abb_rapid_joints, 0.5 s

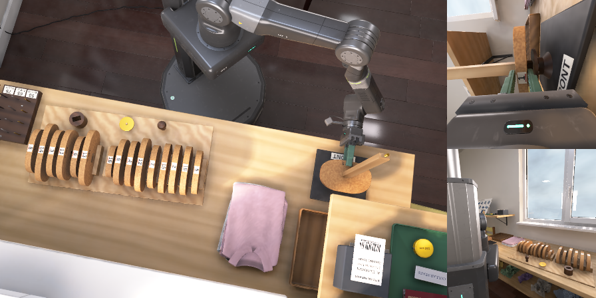R joints -27 88 55 79 -82 54, 703 70 77, 65 -76 0, 0 0 -100, 26. Torso joints 533. Base. Camera 623 -439 1478, -16 14 -98, 62 78 1
MoveAbsJ [-27.0,88.3,55.1,79.4,-82.0,54.1], vmax, fine, tool0;
g_MoveTo 26.3;
Set_torso [532.6];
Set_base [0.0,0.0,0.0];

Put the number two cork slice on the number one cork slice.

MoveAbsJ [-30.3,87.6,57.8,81.1,-83.6,54.6], vmax, fine, tool0;
g_MoveTo 26.1;
Set_base [0.0,-0.1,0.0];
